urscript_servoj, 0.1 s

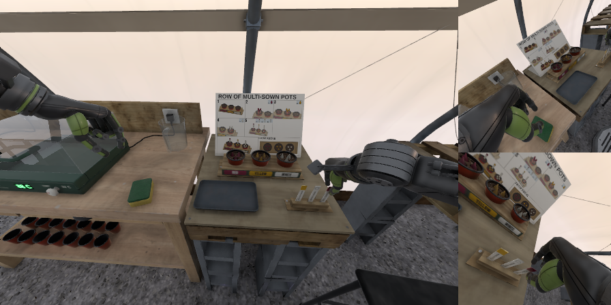R joints 103 68 -92 130 59 -87 66, 446 -287 102, 5 -18 -98, 99 -11 7, 8, tips 15 30 124, 15 64 126, 6 43 74, -10 40 66, -21 39 59. L joints 96 76 -55 107 107 -89 22, 403 305 253, -10 -24 -97, -94 34 1, 12, tips 15 -28 124, 15 -66 125, 6 -43 75, -10 -40 66, -21 -39 60. Torso joints 337. Base. Camera 111 4 460, 81 5 -58, 6 -100 0
servoj([1.7933, 1.1788, -1.6031, 2.2678, 1.0221, -1.5207, 1.1443]) # right
rq_move(233) # right
set_thumb([0.015, 0.030, 0.124]) # right
set_index([0.015, 0.064, 0.126]) # right
set_middle([0.006, 0.043, 0.074]) # right
set_ring([-0.010, 0.040, 0.066]) # right
set_little([-0.021, 0.039, 0.059]) # right
servoj([1.6752, 1.3252, -0.9642, 1.8602, 1.8724, -1.5508, 0.3859]) # left
rq_move(223) # left
set_thumb([0.015, -0.028, 0.124]) # left
set_index([0.015, -0.066, 0.125]) # left
set_middle([0.006, -0.043, 0.075]) # left
set_ring([-0.010, -0.040, 0.066]) # left
set_little([-0.021, -0.039, 0.060]) # left
set_torso([0.337])
set_base([0.000, 0.000, 0.0000])

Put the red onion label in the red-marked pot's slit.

servoj([1.7919, 1.1794, -1.6036, 2.2683, 1.0202, -1.5195, 1.1449]) # right
rq_move(236) # right
set_thumb([0.015, 0.033, 0.124]) # right
set_index([0.015, 0.061, 0.126]) # right
set_middle([0.006, 0.044, 0.074]) # right
set_ring([-0.010, 0.041, 0.066]) # right
set_little([-0.021, 0.040, 0.059]) # right
set_index([0.015, -0.065, 0.126]) # left
set_little([-0.021, -0.039, 0.059]) # left
set_base([0.000, 0.000, 0.0001])
